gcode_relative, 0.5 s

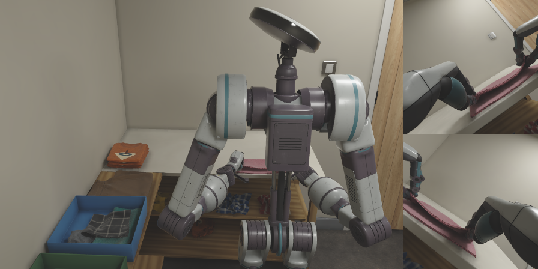R 600 -115 841, 73 22 -64, 62 18 77, 0, tips 21 47 154, 30 64 155, 5 59 153. L 580 109 842, 74 -19 -65, -63 16 -76, 0, tips 23 -46 154, 30 -61 155, 7 -62 155. Base. Camera -1224 227 1815, 91 5 -41, 5 -100 0

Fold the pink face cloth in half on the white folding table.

T1 G91 G1 X-5.7 Y-1.0 Z-7.5 A0.7 B-3.5 C-0.3 S0.0
T2 G91 G1 X-6.2 Y2.7 Z-10.0 A-0.3 B-2.9 C0.1 S0.0
